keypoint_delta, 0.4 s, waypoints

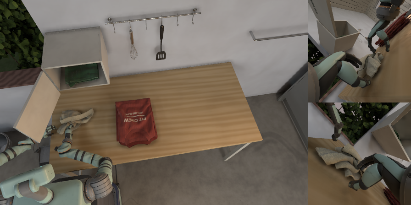R -607 1499 547, -1 84 55, -1 -55 84, 46, tips 13 10 104, 18 68 105, 4 69 105. L -738 1495 543, 50 71 49, -51 70 -49, 46, tips 13 -10 105, 18 -68 105, 4 -69 105. Base. Camera 2335, 0 89 46, 100 0 0

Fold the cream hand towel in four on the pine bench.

R499501500501502496500497503t500500500i500500500m500500500 L500501500498502499502495503t500500500m500501500
